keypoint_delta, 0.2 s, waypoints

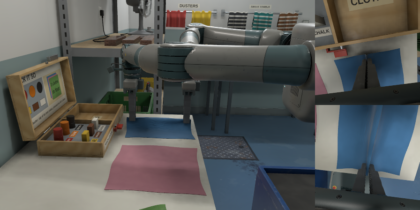R 122 385 1006, 0 100 0, 6 0 100, 10. L -96 385 1021, 0 100 0, 6 0 100, 2. Base. Camera 426, 0 31 95, 100 -1 0

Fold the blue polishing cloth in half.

R500471500501500504500500495 L500471500500500505500500496 B500500500
